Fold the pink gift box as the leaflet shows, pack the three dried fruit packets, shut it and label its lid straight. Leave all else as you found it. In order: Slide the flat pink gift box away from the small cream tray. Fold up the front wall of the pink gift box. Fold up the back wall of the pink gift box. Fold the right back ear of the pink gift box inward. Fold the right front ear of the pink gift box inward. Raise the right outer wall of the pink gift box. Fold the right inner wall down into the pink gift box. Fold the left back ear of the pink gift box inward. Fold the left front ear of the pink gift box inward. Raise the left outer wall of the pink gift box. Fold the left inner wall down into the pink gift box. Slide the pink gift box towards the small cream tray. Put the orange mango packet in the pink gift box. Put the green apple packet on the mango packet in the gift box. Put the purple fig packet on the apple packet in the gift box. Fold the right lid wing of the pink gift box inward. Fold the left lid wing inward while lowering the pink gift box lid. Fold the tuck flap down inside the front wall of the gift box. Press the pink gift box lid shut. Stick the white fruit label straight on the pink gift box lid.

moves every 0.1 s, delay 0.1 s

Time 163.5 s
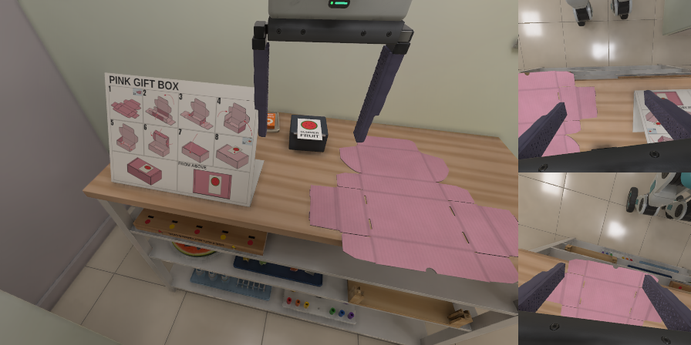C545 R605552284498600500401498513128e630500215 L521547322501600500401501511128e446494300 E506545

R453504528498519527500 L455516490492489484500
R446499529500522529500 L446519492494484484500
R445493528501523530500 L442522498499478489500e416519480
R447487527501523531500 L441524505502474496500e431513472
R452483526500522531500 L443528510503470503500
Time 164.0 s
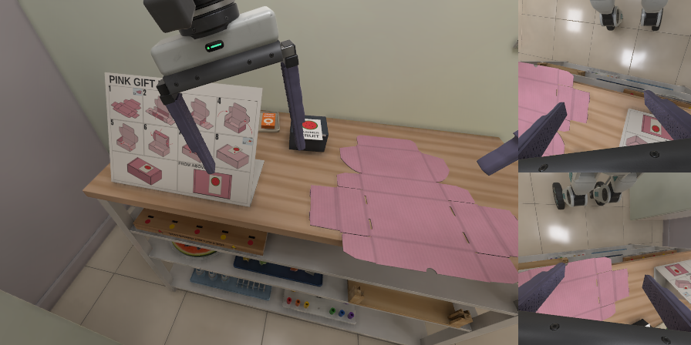C545 R583552297454588507422456544128e632503220 L498556319526596496404525486128e410503298 E506545

R458481525499522531500 L447532512502467509500
R467480524498522532500 L456533510499465512500
R475480523497521532500 L464532505495465512500
R483483524495520532500 L472530501492465511500e506498504
R490486525492520532500 L477529498489466509500e510499507
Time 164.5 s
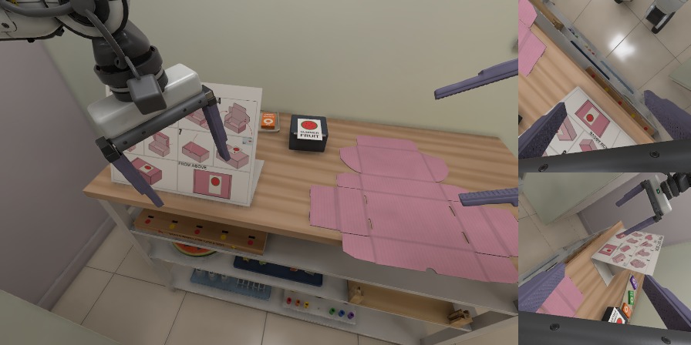C545 R562542311420551532481428567128e637519218 L472573324511599508428514432128e395506290 E506545

R497491525490519532500 L483524497489469507500
R502495525489516530500 L488519496490473506500
R504499520491512523500 L494511497494484503500
R504502515493509516500 L498504499498495501500
R504503512493506513500
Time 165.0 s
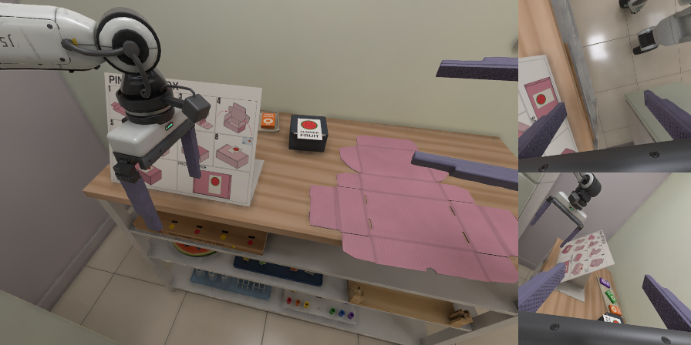C545 R561538324417513554540447574128e638536215 L463584323498600493470492405128e399507293 E506545

R505504513493506512500e500495502 Le500500501
R506505515493507512500e499511504
R507511522488509518500e498531506
R509519531482512525500e496538511
R508526536478513527500e494536515
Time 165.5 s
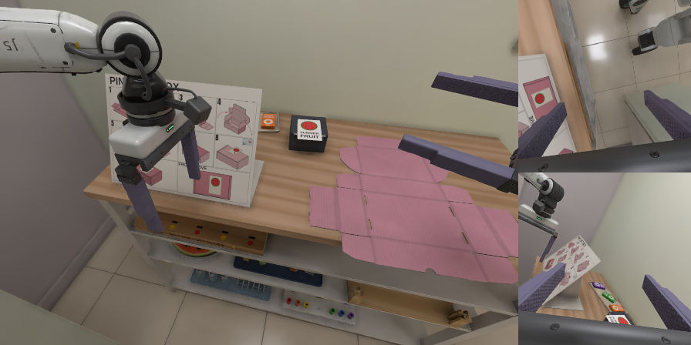C545 R564543334425498566565479573128e637546219 L463585323497600492471492405128e399508294 E506545

R506529536476513526500e494526516
R503532535475513524500e495514520
R500535534473513522500
R496534529474512518500
R493530522476511515500
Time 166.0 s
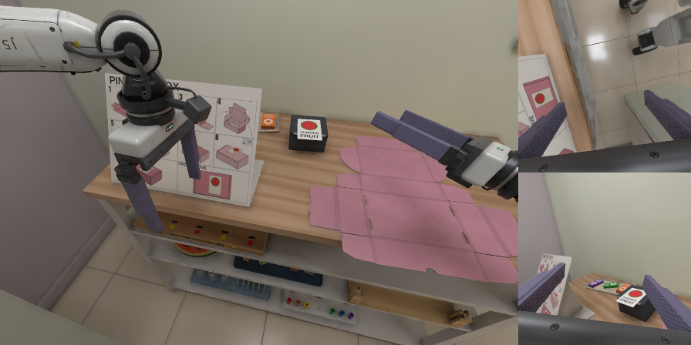C545 R566558352442500581575538554128e635554228 L463585323497600493471492405128e399508294 E506545

R492528518478511513500
R491527514478511511500
R489527511477511510500
R487527507474512510500
R484529503471514509500
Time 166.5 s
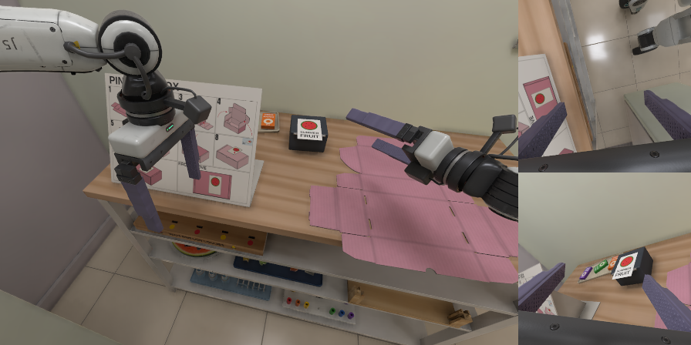C545 R561573362457523587568572514128e634546242 L463585323497600493471492405128e399508294 E506545

R483527497468516508500
R483525490467517507500
R485521483467518505500
R487517477467519503500
R488512473467519501500
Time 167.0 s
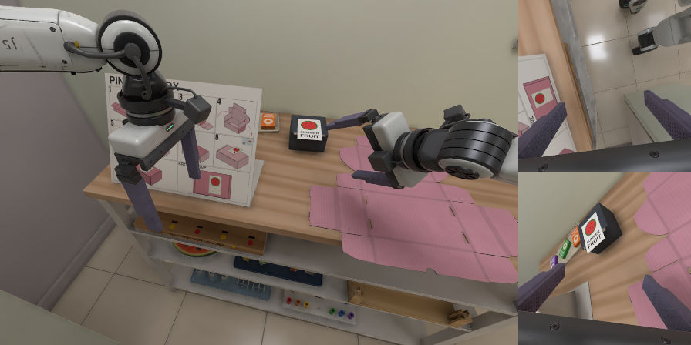C545 R552587358477569568548569446128e624536265 L463585323497600493471492405128e399508294 E506545

R488509470467519499500
R487506469467519498500
R485503468466518497500e460484534
R482501469467517495500
R477500472469515494500
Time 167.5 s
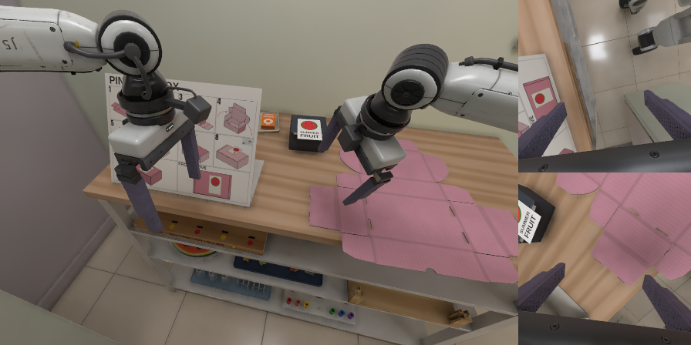C545 R545590343494597525524525406128e609529281 L463585323497600493471492405128e399508294 E506545

R480499480477511496500
R490499491490505498500
R499500498498501500500
hold
hold
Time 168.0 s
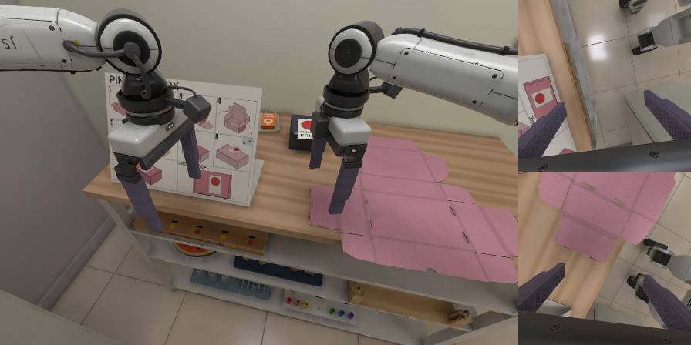C545 R538590335501600492509492401128e593528290 L463584323497600493471492405128e399507294 E506545

hold
hold
B500500496
B500500489
B501500481
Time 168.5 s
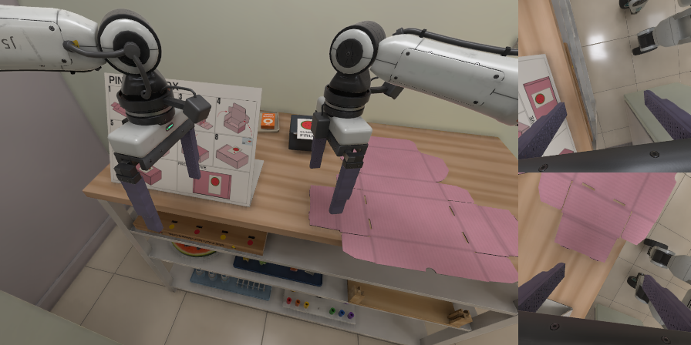C545 R538590335501600492509492401128e594528290 L463585323498600493471492405128e399508294 E506545

B501500473
R501500500 L501500500 B501500465
L501500500 B501500458
B501500452
B501500446
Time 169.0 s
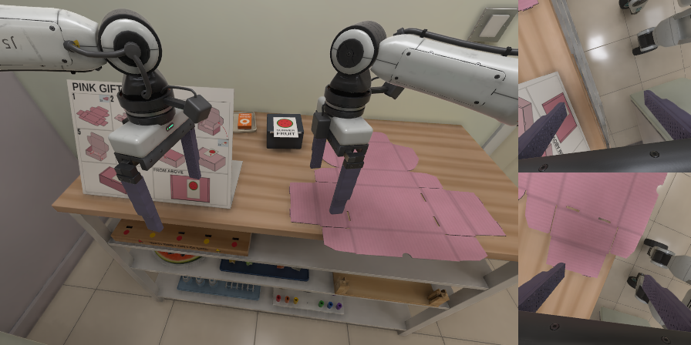C545 R538590335500600492509492401128e595528288 L463585323498600492471492405128e401508296 E506545

L501500500 B502500440
R501500499 B502500434
B502500429
B502500426
R500500500 B502500423
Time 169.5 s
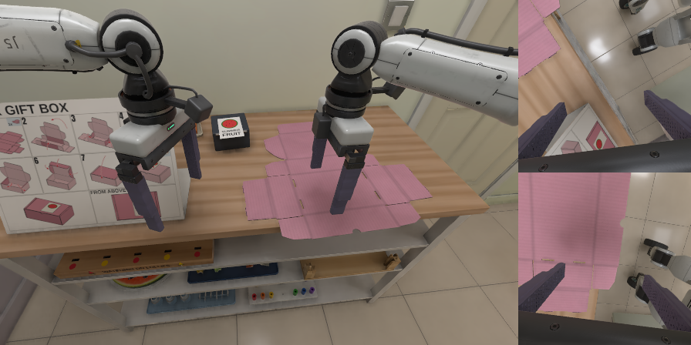C545 R538590334500600492509492401128e596528287 L464585323497600492471492405128e401507297 E506545

B502499420
B502499419
B502500418
B502500417
B502500418
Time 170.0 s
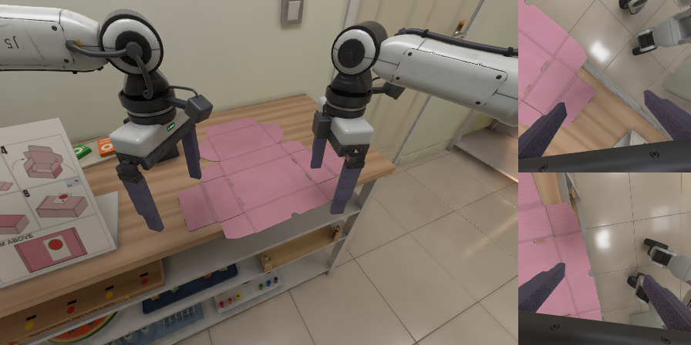C545 R538590335500600492509492401128e596528287 L464585323497600492471492405128e402507297 E506545

B502500419
B502500421
L500500500 B502500424
B502500428
B502500433
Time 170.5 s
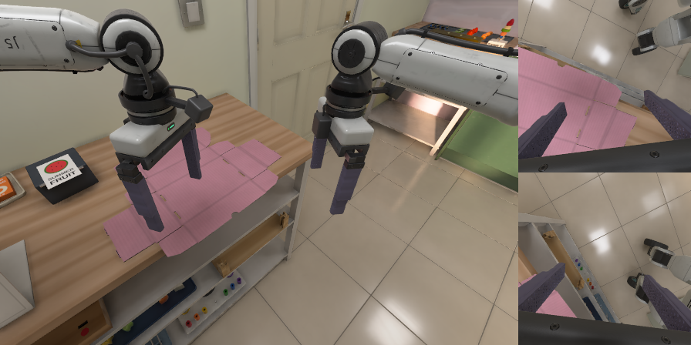C545 R538590335500600492509492401128e596528287 L464585323497600492471492405128e401507297 E506545

B502500438
B502500443
B502500448
B501500455
L499500500 B501500462
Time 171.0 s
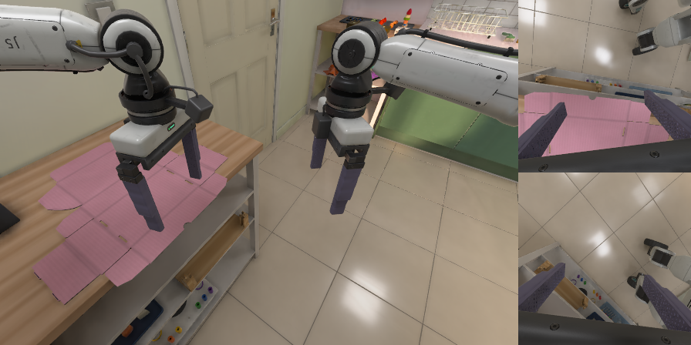C545 R538590335500600492509492401128e595528288 L464585323497600492471492405128e400507295 E506545

R499500500 B501500470
B501500477
L499500500 B500500485
R499500500 B500500493
B504500498
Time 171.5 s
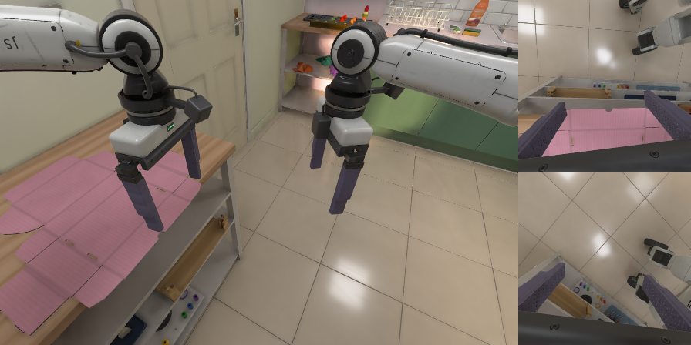C545 R538590335500600492509492401128e594528290 L463585323497600492471492405128e399508294 E506545

B513500500
B525500500
B537500500
B547500499
B554500499
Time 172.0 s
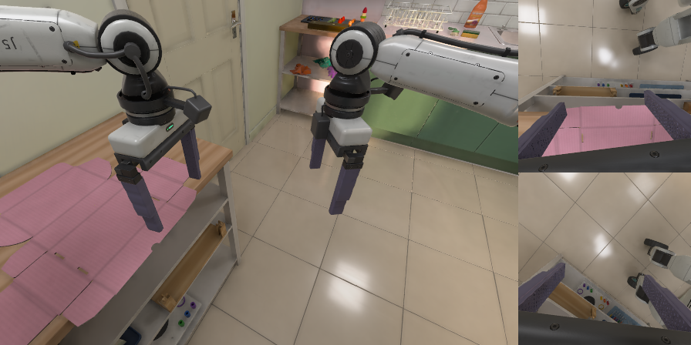C545 R538590335500600493509493401128e594528291 L463584323497600493471492405128e399508294 E506545

B560500499
B563500499
B565500499
B564500499
B561500500
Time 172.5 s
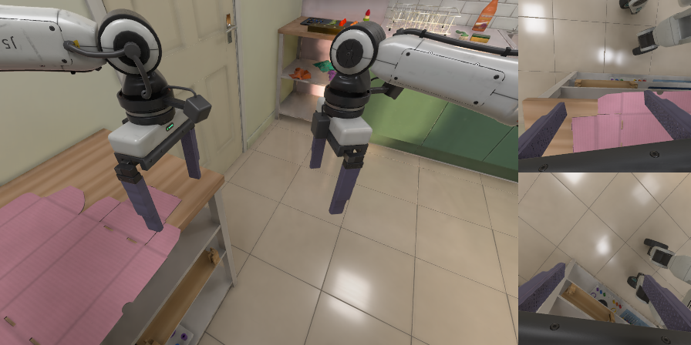C545 R538590335500600492509492401128e594528293 L463585323498600493471492405128e399508297 E506545

B555500500
B547500499
B538500499
B528500500
B517500500
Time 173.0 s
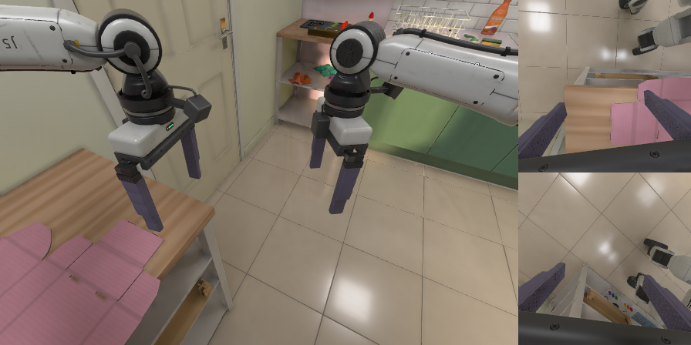C545 R538590335500600492509492401128e593528291 L463585322497600492471492405128e399507294 E506545

B506500501
B500500506
B499500515
B500500526
L499501501 B500500535
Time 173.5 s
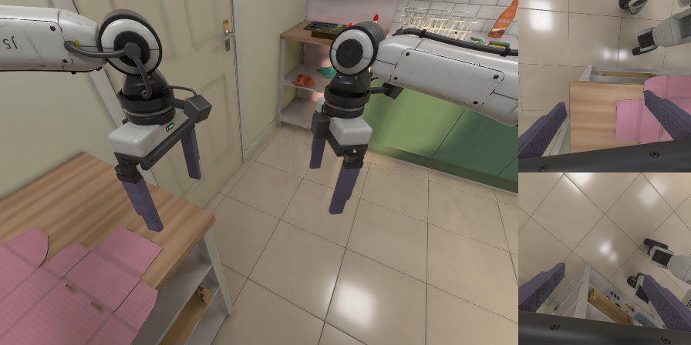C545 R538590335500600492509492401128e592528292 L463585323497600493471492405128e398508293 E506545

R499500500 L498500500 B500500544
B500500552
R499500500 L499500499500499500500 B501500559
R499500501 B501500565
B500500571
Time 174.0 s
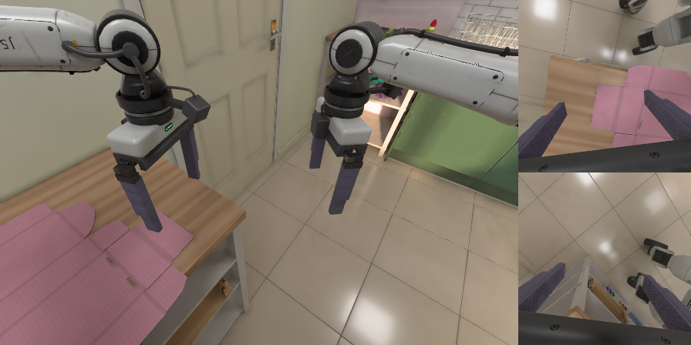C545 R537590335500600492509492401128e591528293 L463585322498600492471492405128e396508291 E506545

B500500575
B500500578
B500500579
B500500580
B500500579
